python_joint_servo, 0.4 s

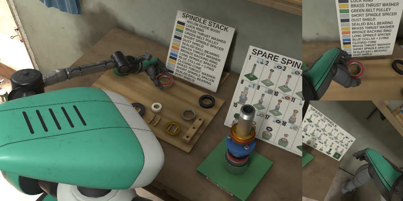R joints 106 75 -50 96 -96 101 -163, 467 -406 404, 2 0 -100, 100 3 2, 96, tips 15 -12 123, 21 106 124, 4 106 125, -13 107 122, -28 104 102. L joints 77 62 -82 85 73 -30 59, 650 281 49, 19 -54 -82, -95 -31 -1, 40, tips 15 -8 125, 15 -83 126, 6 -44 65, -9 -41 57, -21 -40 52. Torso joints 227. Base. Camera -149 -341 1050, 51 44 -74, 61 -79 -5
right.servo_j([1.844, 1.303, -0.865, 1.679, -1.670, 1.761, -2.848])
right.gripper.move(0.096)
right.move_thumb(0.015, -0.012, 0.123)
right.move_index(0.021, 0.106, 0.124)
right.move_middle(0.004, 0.106, 0.125)
right.move_ring(-0.013, 0.107, 0.122)
right.move_little(-0.028, 0.104, 0.102)
left.servo_j([1.349, 1.084, -1.430, 1.491, 1.276, -0.517, 1.024])
left.gripper.move(0.040)
left.move_thumb(0.015, -0.008, 0.125)
left.move_index(0.015, -0.083, 0.126)
left.move_middle(0.006, -0.044, 0.065)
left.move_ring(-0.009, -0.041, 0.057)
left.move_little(-0.021, -0.040, 0.052)
torso.move(0.227)
base.move(0.000, 0.000, 0.000)

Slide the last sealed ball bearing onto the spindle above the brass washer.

left.servo_j([1.472, 1.056, -1.343, 1.594, 1.381, -0.726, 0.938])
left.gripper.move(0.025)
left.move_thumb(0.016, -0.031, 0.122)
left.move_index(0.017, -0.060, 0.123)
left.move_middle(0.006, -0.045, 0.063)
left.move_ring(-0.010, -0.042, 0.056)
